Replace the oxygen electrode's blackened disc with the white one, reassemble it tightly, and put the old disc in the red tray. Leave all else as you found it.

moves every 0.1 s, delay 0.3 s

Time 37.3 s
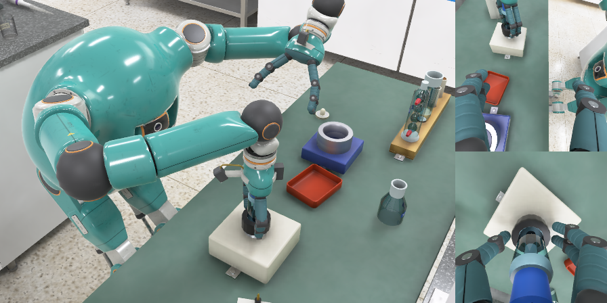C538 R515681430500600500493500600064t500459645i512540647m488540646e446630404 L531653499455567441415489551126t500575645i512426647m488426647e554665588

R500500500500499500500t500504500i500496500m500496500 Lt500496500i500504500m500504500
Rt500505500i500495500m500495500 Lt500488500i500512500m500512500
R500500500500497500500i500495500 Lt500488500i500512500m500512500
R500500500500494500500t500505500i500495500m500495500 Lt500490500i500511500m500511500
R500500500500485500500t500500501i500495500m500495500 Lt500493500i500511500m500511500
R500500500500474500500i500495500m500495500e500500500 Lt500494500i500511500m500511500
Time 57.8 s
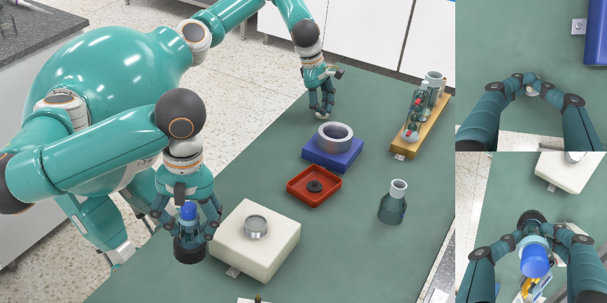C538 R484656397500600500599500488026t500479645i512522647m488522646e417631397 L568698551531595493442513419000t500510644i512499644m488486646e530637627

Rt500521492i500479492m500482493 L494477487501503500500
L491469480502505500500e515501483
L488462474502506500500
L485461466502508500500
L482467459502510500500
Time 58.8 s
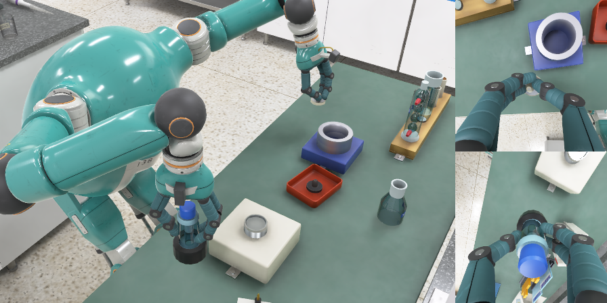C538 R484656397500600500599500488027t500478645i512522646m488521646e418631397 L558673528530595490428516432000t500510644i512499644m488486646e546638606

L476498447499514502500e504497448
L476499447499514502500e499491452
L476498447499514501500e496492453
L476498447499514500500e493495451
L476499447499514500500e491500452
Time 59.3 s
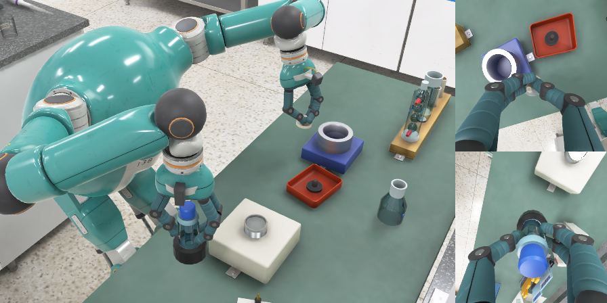C538 R484656397500600500599500488027t500478645i512522646m488521646e418631397 L545671499523596485413514453000t500510644i512499644m488486646e553637576

L476498448498513500500e488500454
L476498448498513500500
L476498447498514500500
L477499447498514500500
L477499448497514500500
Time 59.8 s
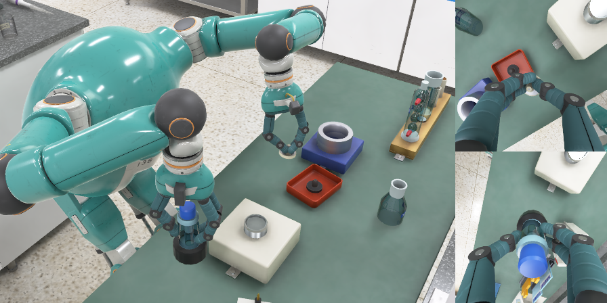C538 R484656397500600500599500488027t500478645i512522646m488521646e418631397 L532670470517596478403512477000t500510644i512499644m488486646e549635549

L476499449497513500500t500495498m500510496
L479504454497512499500
L483511462498510499500
L490515477498506499500
L496516490
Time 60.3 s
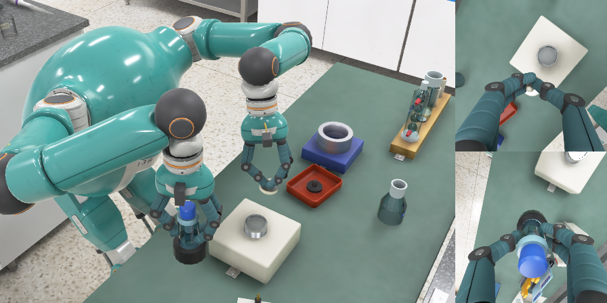C538 R484656397500600500599500488027t500478645i512522646m488521646e418631397 L519669440511595472401512502000t500510644i512499644m488486646e537635525

L499511498499501500500
hold
hold
hold
L500503500
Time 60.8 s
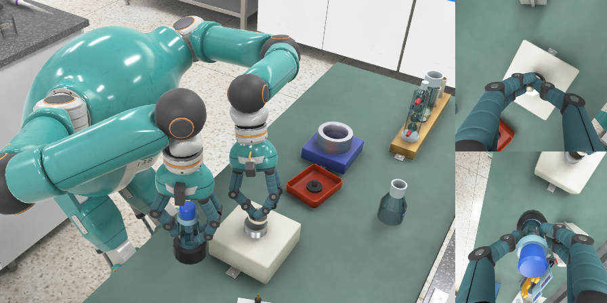C538 R484656397500600500599500488027t500478645i512522646m488521646e418631397 L514676429509595468402513512000t500510644i512499644m488487646e531638517

L499507500
Rt500523491i500480492m500483494 L499508501
L499506501
L500504500
L500504500
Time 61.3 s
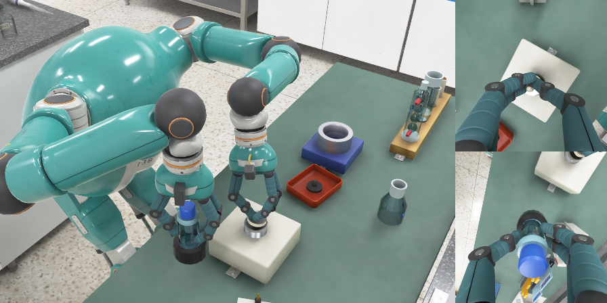C538 R484656397500600500599500488026t500478645i512522646m488521646e418631397 L514678429509594468402513513000t500510644i512499644m488487646e531639517

hold
hold
hold
Rt500519493i500483494m500486496 Lt500497499i500501500m500505498
Rt500516495i500485495m500488497 L500500500501499500500t500501500i500500501m500501500
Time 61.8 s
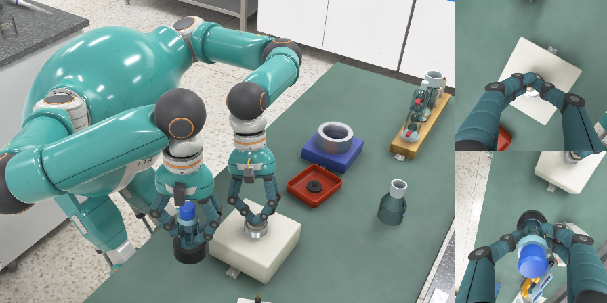C538 R484656397500600500599500488026t500478645i512522646m488521646e417631397 L514680429509594468402513512000t500510644i512499644m488487646e532641517

Rt500514495i500487495m500490497 Lt500502500i500498500m500498500
Rt500513496i500488496 L500499500t500503500i500497500m500497500
Rt500513496i500489496m500492498 L500494500t500503500i500495500m500496500
Rt500512497 L500486501t500508500i500486501m500492500
Ri500490497 L500477503t500512501i500481502m500490500
R501500501t500511497m500493498 L501470509499499500500i500483502m500494500
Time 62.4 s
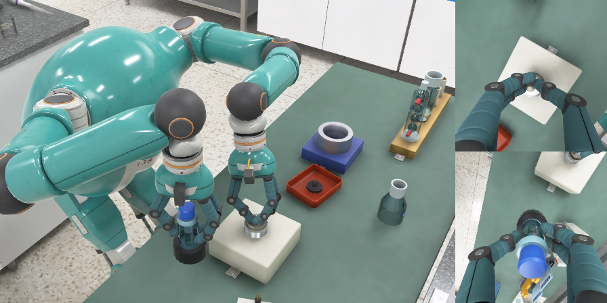C538 R484656397500600500599500488027t500477646i512522646m488521646e418631397 L514680429509595469402513512003t500512644i512498644m488485646e531640517

R506500506500499500500 L502469523499498500500i500488501m500497500
R512501512500497500500 L504473538499496499500m500499500
R520502521500494500500i500491497 L506481548499495500500i500497500
R527503528500492500500 L506489553499495500500
R531504531500491500500 L506493555499494500500
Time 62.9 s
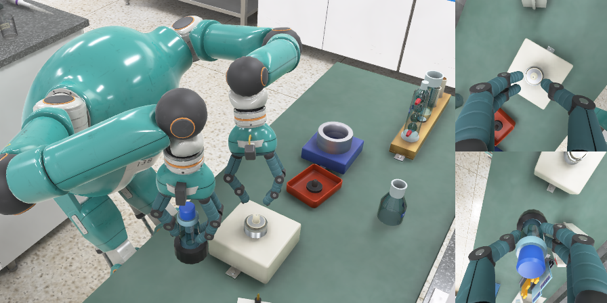C538 R485656398500600500599500489028t500477646i512522646m488522646e419631397 L514667434510594468401513510030t500524645i512479646m488476646e533634520

R532504533500490500500 L506493554499494500500
R533504534500490500500e534497510 L506492554499494500500
R533505533500490500500e534497512 L505493553499495500500
R531506532500490499500e532500512 L505495547499495500500
R527508528500491499500e530502512 L505495540499496500500
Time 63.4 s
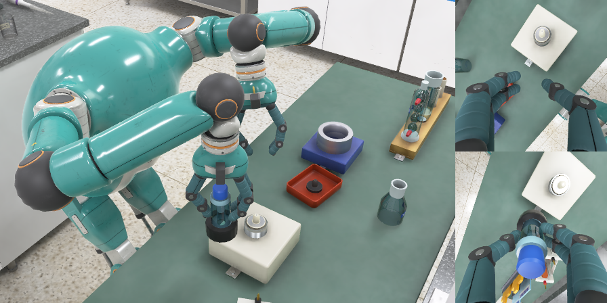C538 R499658413500600500600500504028t500477646i512522646m488522646e433631399 L517660462514593466401515500032t500525646i512476646m488476646e545631542

R518511518500494500500e517504507 L503496529500497500500
R509514508e507505502 L502498519500498500500
R502509502 L500499509
R500503501 L500499503501499500500
L500499500
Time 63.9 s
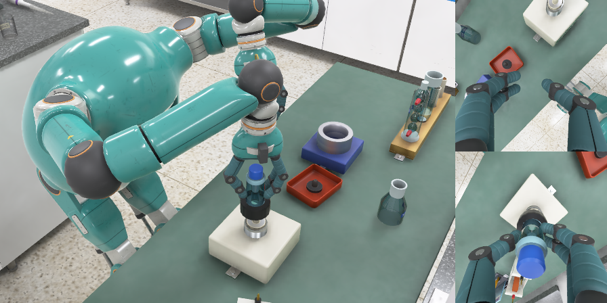C538 R514662429500600500598500520028t500477646i512522646m488522646e449631406 L519657486518592465402516491032t500525646i512476646m488476646e550630563

hold
R500501499
R500505499
R500511500
R500514500
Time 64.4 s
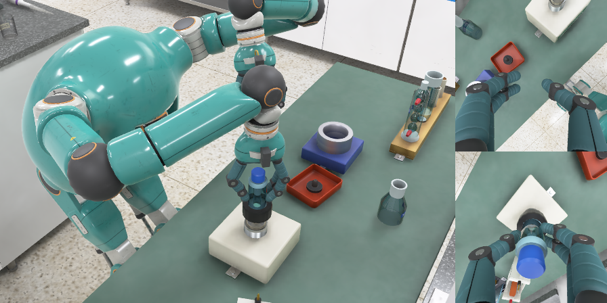C538 R515664429500600500598500520028t500477646i512522646m488522646e449632405 L519657488518592466402516490032t500525646i512476646m488476646e550629565

R501515500
R501512500
R500510500
R500508500
R500507500
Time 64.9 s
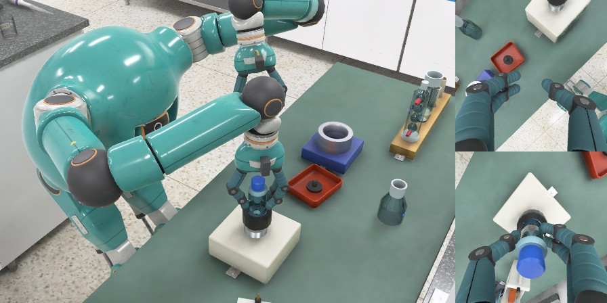C538 R515670429500600500598500520028t500477646i512522646m488522646e449635404 L519657488518592466402516490032t500525646i512476646m488476646e550629565

R500505500
hold
hold
R500501500
hold
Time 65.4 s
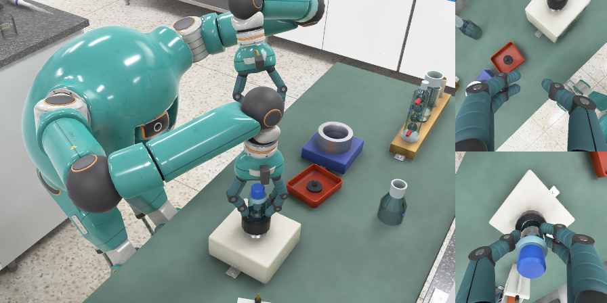C538 R515674429500600500598500520028t500477646i512522646m488522646e449637404 L519657488518592466402516490032t500525646i512476646m488476646e550629565

hold
Rt500511496i500492498m500494498
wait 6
R500498500
R500496500
R500498500
R500501500
R500502500
R500502500
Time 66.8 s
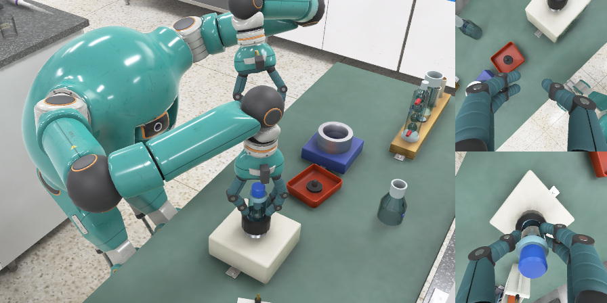C538 R515674429500600500598500520028t500477646i512522646m488522646e449636404 L519657488518592466402516490032t500525646i512476646m488476646e550629565

hold
R500501500
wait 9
R500500500
R499498500
R499496500
R500498500
R500501500
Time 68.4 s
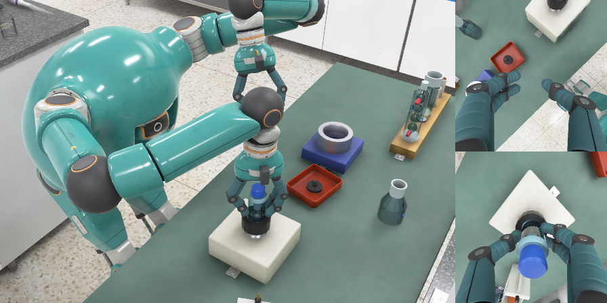C538 R515675429500600500598500520028t500477645i512522646m488522646e449637403 L519657488518592466402516490032t500525646i512476646m488476646e550629565

R500503500
R500502500
R500501500
hold
hold
